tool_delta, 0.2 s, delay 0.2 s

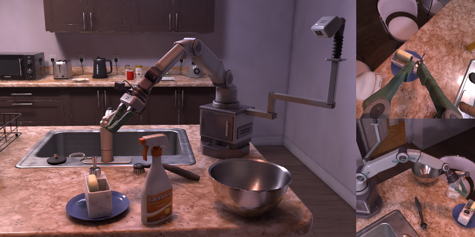R -206 315 1098, -59 72 -37, -52 1 85, 8. Camera 574, 0 25 97, 100 -1 0

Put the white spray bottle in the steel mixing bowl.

R488436410504493494551
